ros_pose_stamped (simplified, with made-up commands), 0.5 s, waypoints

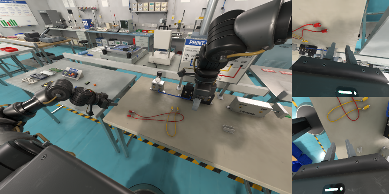R 494 -55 234, 0 -8 -100, 100 -4 0, 32. L 474 406 90, 66 -27 -71, 38 93 0, 32. Base. Camera 128 32 547, 69 29 -66, 38 -92 0
right_pose: {position: {x: 0.4944, y: -0.0549, z: 0.2339}, orientation: {x: 0.722, y: 0.691, z: -0.026, w: 0.027}}
right_gripper: {position: 0.0321}
left_pose: {position: {x: 0.4735, y: 0.4055, z: 0.0900}, orientation: {x: 0.176, y: 0.906, z: -0.075, w: 0.376}}
left_gripper: {position: 0.0318}
base: {forward: 0.0000, left: 0.0000, turn_left: 0.000}

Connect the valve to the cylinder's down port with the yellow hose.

right_pose: {position: {x: 0.5063, y: -0.0709, z: 0.2134}, orientation: {x: 0.887, y: 0.458, z: -0.047, w: 0.024}}
left_pose: {position: {x: 0.5143, y: 0.3235, z: 0.0955}, orientation: {x: 0.121, y: 0.938, z: -0.042, w: 0.322}}
base: {forward: -0.0002, left: 0.0000, turn_left: 0.000}
